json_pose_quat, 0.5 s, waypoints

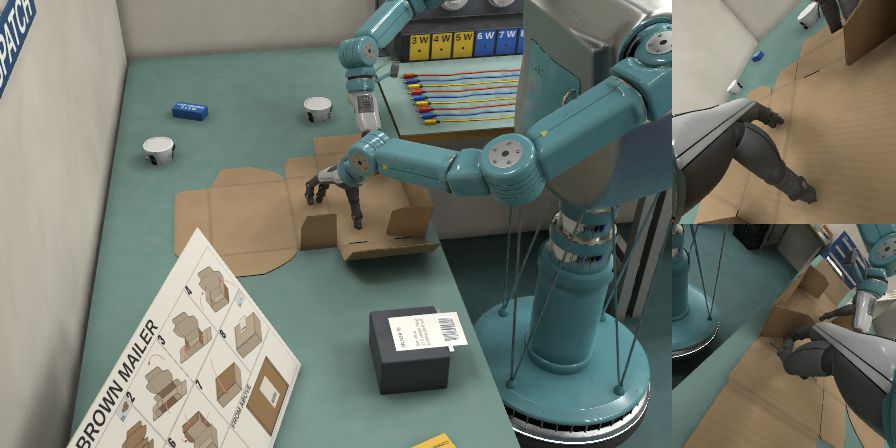R 430 -243 785, -1 -8 -100, 16 98 -8, 0, tips 33 78 94, 28 109 121, 6 40 64. L 558 -56 773, 2 -2 -100, -48 88 -2, 96, tips 15 14 122, 21 -106 124, 4 -112 124. Base. Camera 915 1273 1753, -21 -78 -59, -96 27 -1
{"right": {"position": [0.430, -0.243, 0.785], "rotation": [0.004, -0.082, -0.996, 0.042], "gripper": 0.000, "thumb": [0.033, 0.078, 0.094], "index": [0.028, 0.109, 0.121], "middle": [0.006, 0.040, 0.064]}, "left": {"position": [0.558, -0.056, 0.773], "rotation": [0.006, -0.249, 0.968, -0.011], "gripper": 0.096, "thumb": [0.015, 0.014, 0.122], "index": [0.021, -0.106, 0.124], "middle": [0.004, -0.112, 0.124]}, "base": [0.000, 0.000, 0.000]}

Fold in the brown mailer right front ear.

{"right": {"position": [0.417, -0.213, 0.784], "rotation": [-0.002, 0.019, -0.999, 0.043], "thumb": [0.033, 0.078, 0.095], "index": [0.028, 0.112, 0.121]}, "left": {"position": [0.556, -0.052, 0.761], "rotation": [-0.001, -0.249, 0.969, 0.001], "gripper": 0.092, "thumb": [0.014, 0.007, 0.123], "index": [0.022, -0.105, 0.125], "middle": [0.005, -0.093, 0.127]}}
